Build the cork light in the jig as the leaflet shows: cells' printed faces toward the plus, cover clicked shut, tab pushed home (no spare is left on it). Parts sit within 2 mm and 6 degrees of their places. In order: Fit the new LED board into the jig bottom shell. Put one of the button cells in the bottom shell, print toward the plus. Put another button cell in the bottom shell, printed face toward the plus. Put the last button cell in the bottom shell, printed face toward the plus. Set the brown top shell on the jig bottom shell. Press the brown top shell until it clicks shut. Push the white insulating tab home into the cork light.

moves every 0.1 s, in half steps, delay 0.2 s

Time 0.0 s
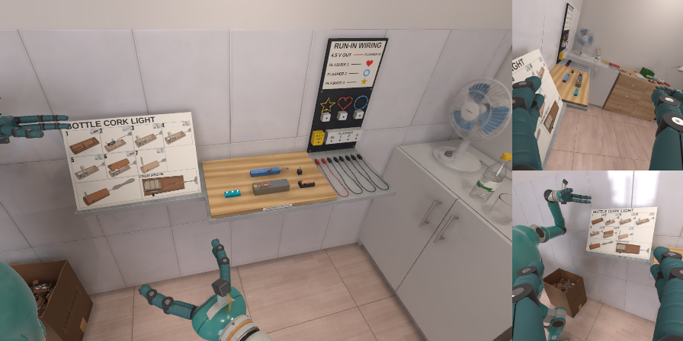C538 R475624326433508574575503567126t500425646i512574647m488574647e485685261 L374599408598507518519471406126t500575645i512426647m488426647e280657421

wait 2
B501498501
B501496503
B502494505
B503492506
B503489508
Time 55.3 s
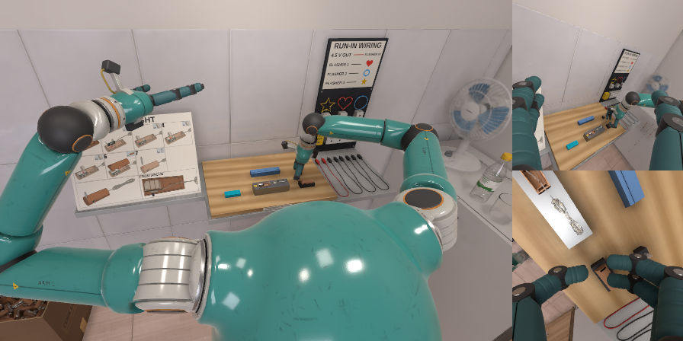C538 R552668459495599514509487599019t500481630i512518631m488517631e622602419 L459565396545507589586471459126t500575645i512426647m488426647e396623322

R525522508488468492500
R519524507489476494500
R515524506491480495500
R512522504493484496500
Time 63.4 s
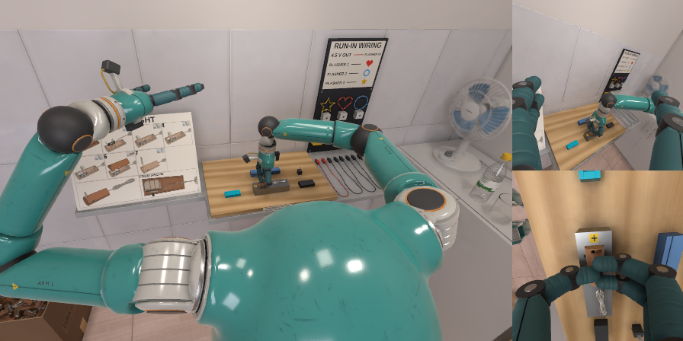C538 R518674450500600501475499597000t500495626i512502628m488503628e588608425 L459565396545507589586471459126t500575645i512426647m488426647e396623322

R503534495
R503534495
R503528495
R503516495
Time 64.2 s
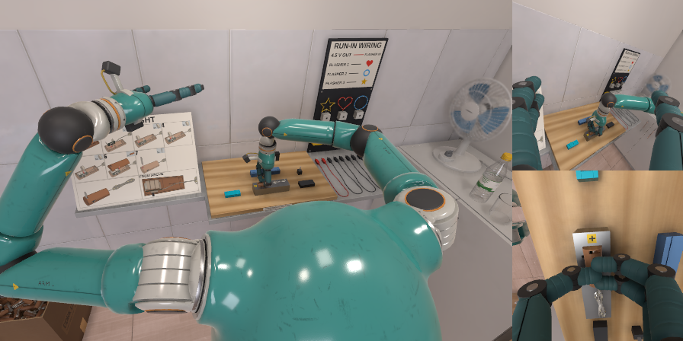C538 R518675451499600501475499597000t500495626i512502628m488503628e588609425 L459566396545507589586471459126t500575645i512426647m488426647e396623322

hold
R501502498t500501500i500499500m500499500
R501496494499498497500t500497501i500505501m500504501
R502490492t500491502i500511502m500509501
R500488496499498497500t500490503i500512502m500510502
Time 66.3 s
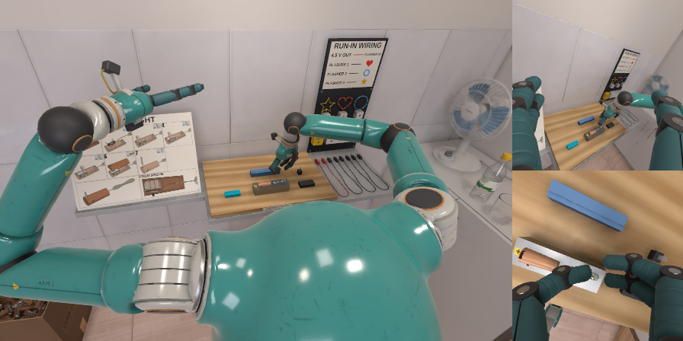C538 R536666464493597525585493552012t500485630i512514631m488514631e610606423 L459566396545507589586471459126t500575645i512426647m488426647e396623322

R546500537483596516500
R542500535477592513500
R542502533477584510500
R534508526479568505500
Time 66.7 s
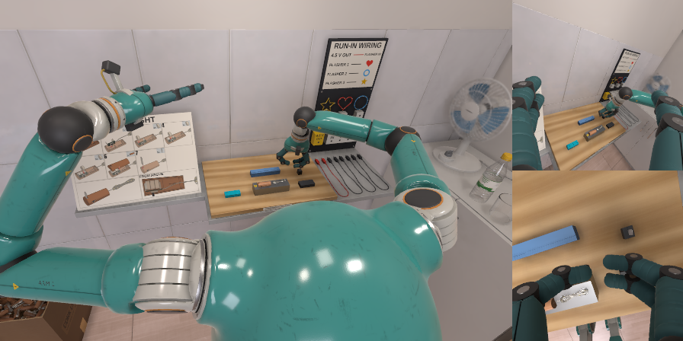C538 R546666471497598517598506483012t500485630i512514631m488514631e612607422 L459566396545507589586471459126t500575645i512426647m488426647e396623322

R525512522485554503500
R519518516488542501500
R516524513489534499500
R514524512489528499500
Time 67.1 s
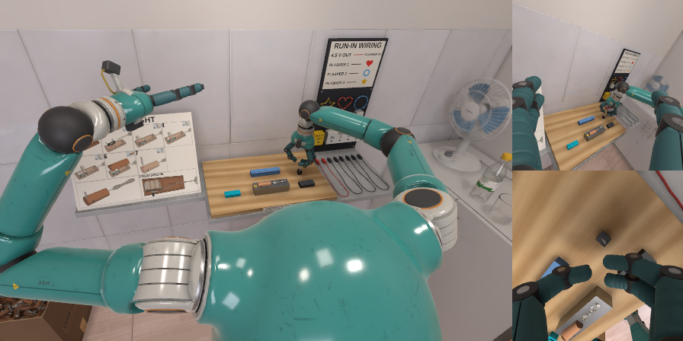C538 R552669476499600506582504443012t500485630i512514631m488514631e609609423 L459566396545507589586471459126t500575645i512426647m488426647e396623322

R511522510492524498500
R506514505496514498500
R502504501498504499500
hold
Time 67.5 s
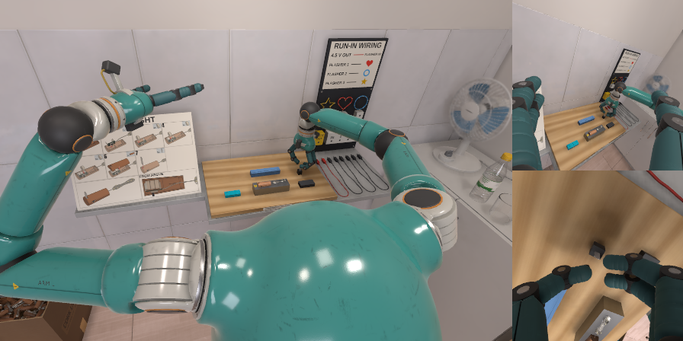C538 R555673478501600500571499429012t500485630i512514631m488514631e605611424 L459566396545507589586471459126t500575645i512426647m488426647e396623322

R500500500
R500502500
R500510500
R500518500
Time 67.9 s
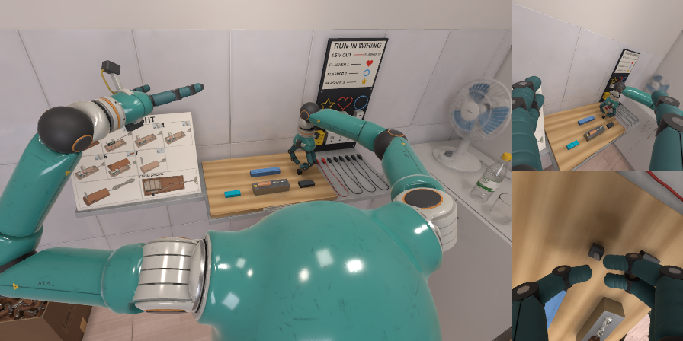C538 R555673478501600499571499429012t500485630i512514631m488514631e605611424 L459566396545507589586471459126t500575645i512426647m488426647e396623322

R500522500
R500518500
R500510500502500501500
R500504500
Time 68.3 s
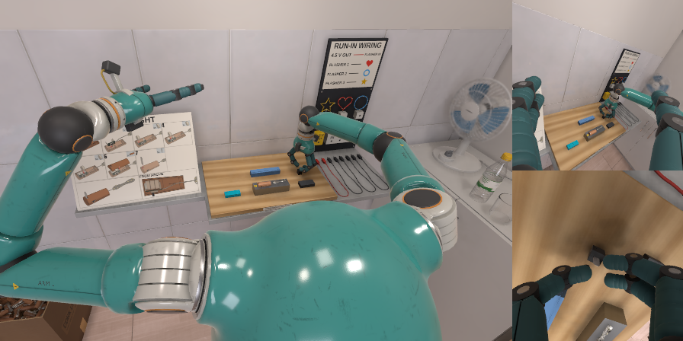C538 R555677478501600499571499429012t500485630i512514631m488514631e605613423 L459566396545507589586471459126t500575645i512426647m488426647e396623322

hold
hold
Rt500505500i500495500m500495500
hold
Ri500495500m500495500
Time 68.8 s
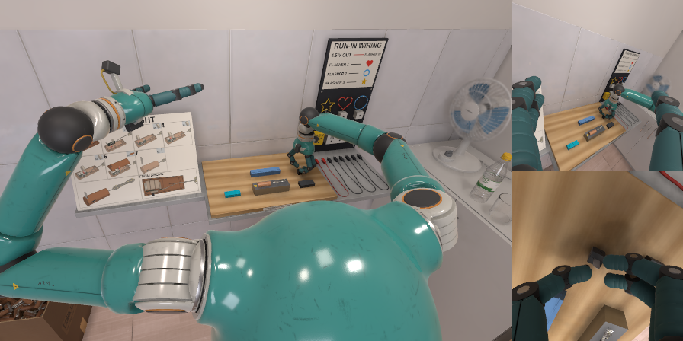C538 R555677478500600500571500429010t500486630i512513631m488514631e606613423 L459566396545507589586471459126t500575645i512426647m488426647e396623322

Rt500504500i500494500m500495500
Rt500504500i500495500m500495500
Rt500504500m500495500
Rt500500499i500498499m500499499
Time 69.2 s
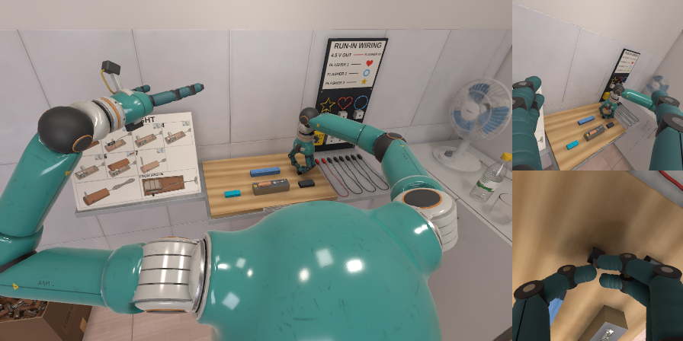C538 R555677478500600500571500429000t500491630i512507631m488508631e606613423 L459566396545507589586471459126t500575645i512426647m488426647e396623322

R500498500t500503498i500497498m500498499
R500496500t500505496i500495497m500496497
R500494500t500506496i500495497
R500494500i500495497m500496498
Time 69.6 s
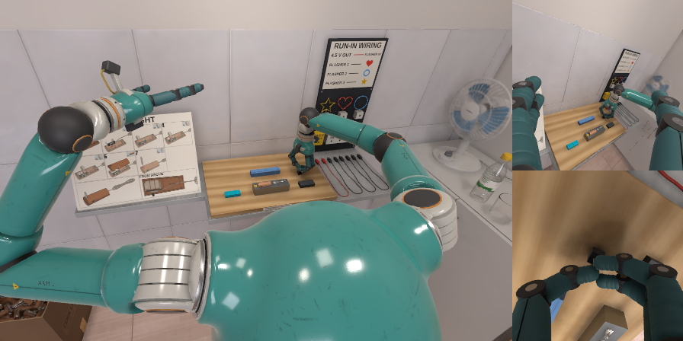C538 R555677478500600500571500429000t500494629i512504630m488504630e606613423 L459566396545507589586471459126t500575645i512426647m488426647e396623322

R500492500
R500492500
R500490500
R500490500
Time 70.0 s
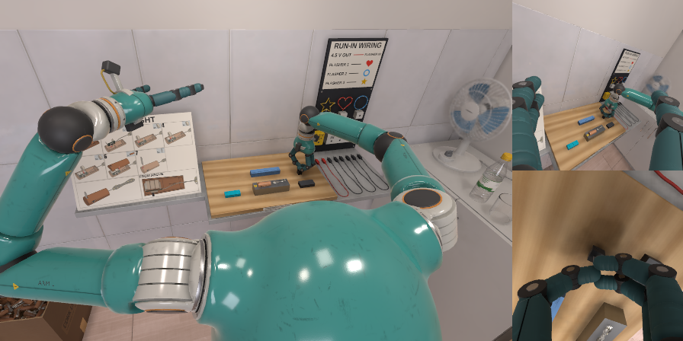C538 R555676478500600500571500429000t500495628i512504630m488503629e606612423 L459566396545507589586471459126t500575645i512426647m488426647e396623322

R500490500
R498492499
hold
hold
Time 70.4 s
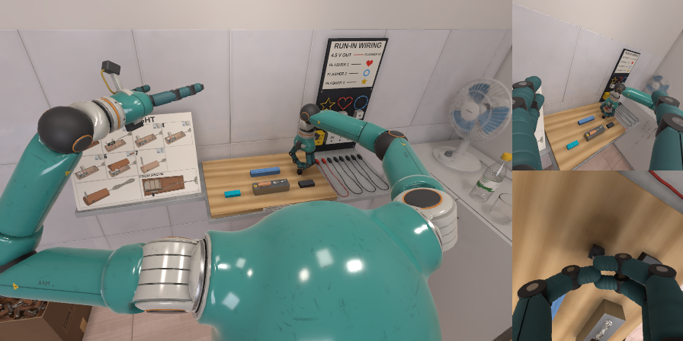C538 R555673478500600500571500429000t500495628i512503630m488503629e606611423 L459566396545507589586471459126t500575645i512426647m488426647e396623322

hold
R494486495501502503500
R482470486503502506500
R464456474505504512500
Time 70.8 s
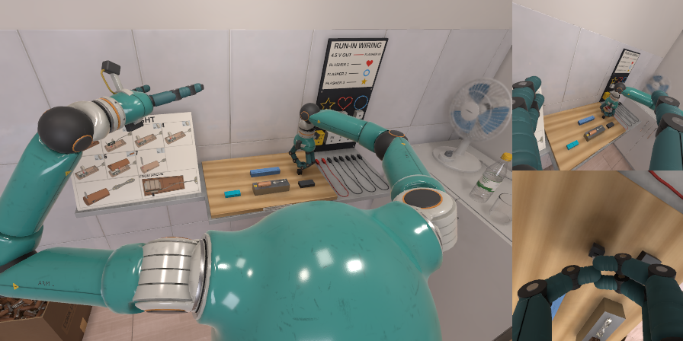C538 R554672477500600500570501429000t500495628i512503630m488503629e606611423 L459566396545507589586471459126t500575645i512426647m488426647e396623322

R446456461506506514500
R430470448507506517500
R420490441505506516500
R417500439496504512500
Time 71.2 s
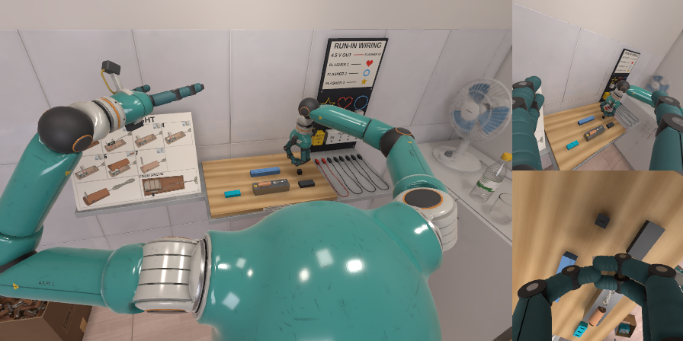C538 R543664469490599506567511427000t500495628i512503630m488503629e610609423 L459566396545507589586471459126t500575645i512426647m488426647e396623322

R412502439488504510500
R415502443481504506500
R420504445478504502500
R437506456481502502500
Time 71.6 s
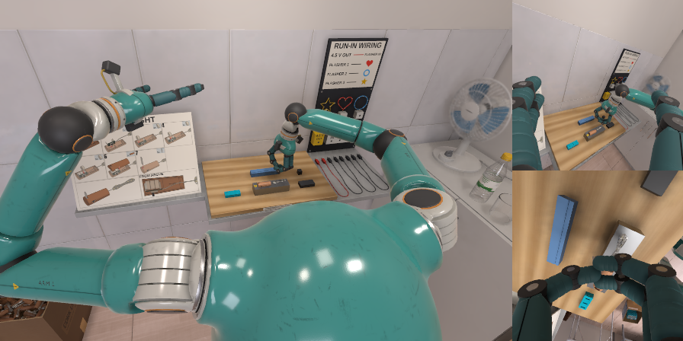C538 R524664456483599499564511424000t500495628i512503630m488503629e601611424 L459566396545507589586471459126t500575645i512426647m488426647e396623322

R456512468486500502500
R472516481
R483518489
R492512494
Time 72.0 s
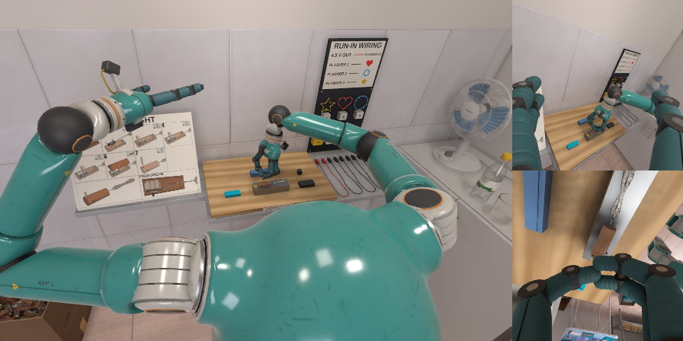C538 R514666449482598489563503422000t500495628i512503630m488503629e592614425 L459566396545507589586471459126t500575645i512426647m488426647e396623322

hold
R500502500
hold
hold
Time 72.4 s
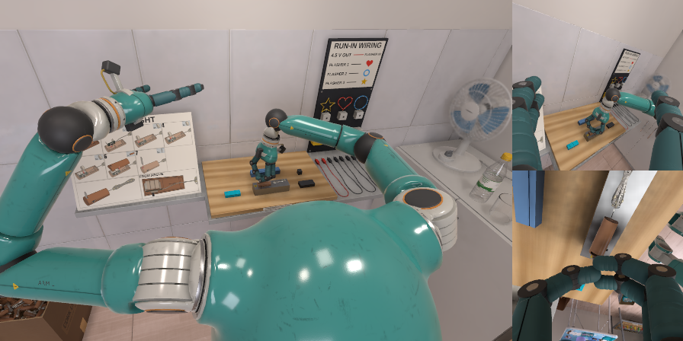C538 R513668448482598490563503422000t500495628i512503630m488503629e592614425 L459566396545507589586471459126t500575645i512426647m488426647e396623322

hold
R499500502500502500500
hold
R497502501
R498504499
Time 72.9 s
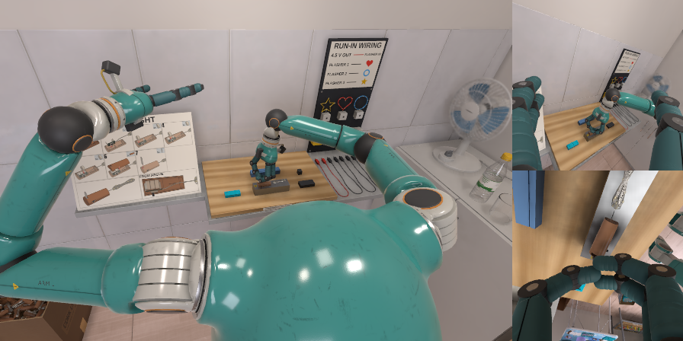C538 R513668448482598490562503422000t500495628i512503630m488503629e592615425 L459566396545507589586471459126t500575645i512426647m488426647e396623322

R500506500
R502506501
R503506499
hold
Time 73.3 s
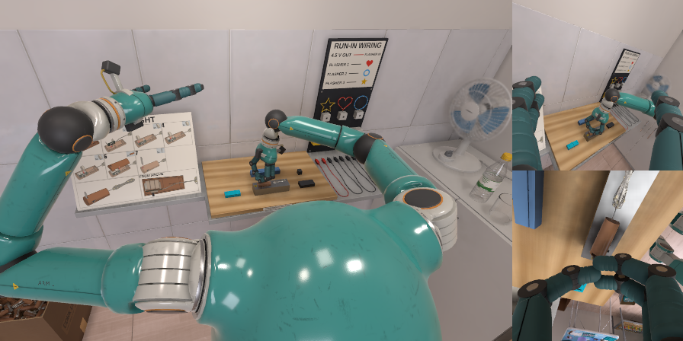C538 R513669448482598490562503422000t500495628i512503630m488503629e592615425 L459566396545507589586471459126t500575645i512426647m488426647e396623322

R503504499
R502506501
R500506500
R498506499501500498500
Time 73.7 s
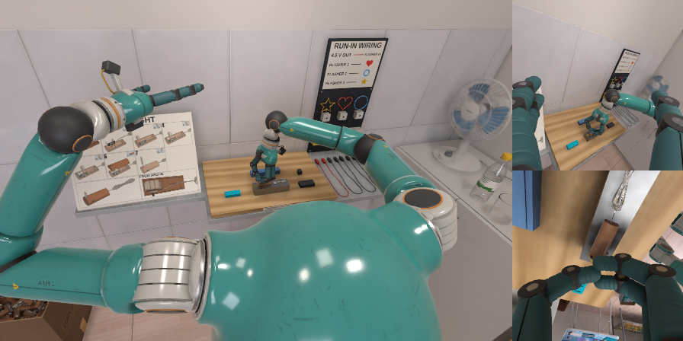C538 R513670448482598490562503422000t500495628i512503630m488503629e592616425 L459566396545507589586471459126t500575645i512426647m488426647e396623322

R496506500505500487500
R494504499506500476500
R492504498508500472500
R492504498507500474500
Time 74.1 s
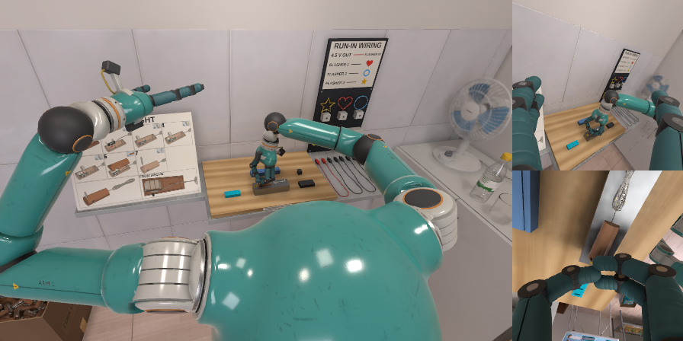C538 R512671448488599492562501422000t500495628i512503630m488503629e587614425 L459566396545507589586471459126t500575645i512426647m488426647e396623322

R496500498504500484500
hold
R500500500
hold
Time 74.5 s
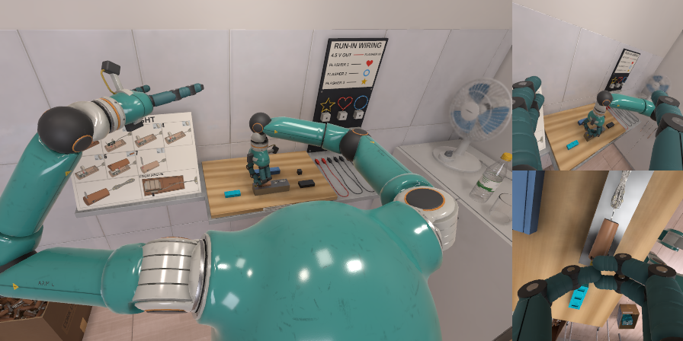C538 R512671448503600495562495422000t500495628i512503630m488503629e580612425 L459566396545507589586471459126t500575645i512426647m488426647e396623322

hold
R498502499501500498500
R498504499502498496500
R500504500
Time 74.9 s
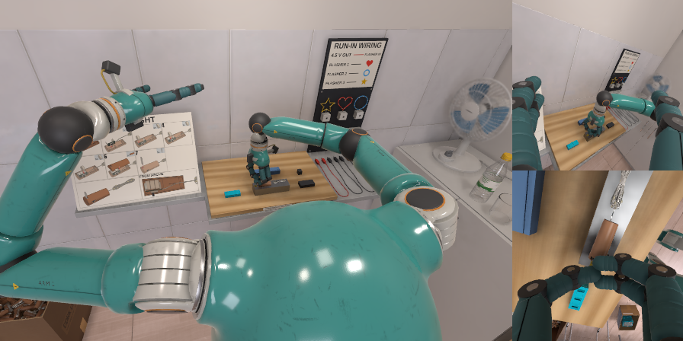C538 R512671448503600496562495422000t500495628i512503630m488503629e580612425 L459566396545507589586471459126t500575645i512426647m488426647e396623322

R500506500
R500506500
R500506500
hold
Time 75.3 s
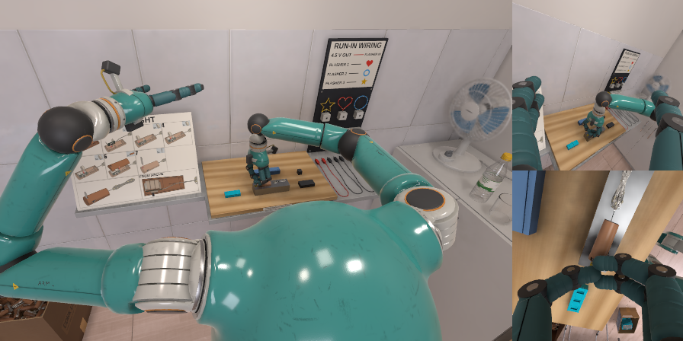C538 R512672448505600496563494422000t500495628i512503630m488503629e579612424 L459566396545507589586471459126t500575645i512426647m488426647e396623322

hold
hold
Rt500503498i500497498m500499499
Rt500497500i500503500m500505501
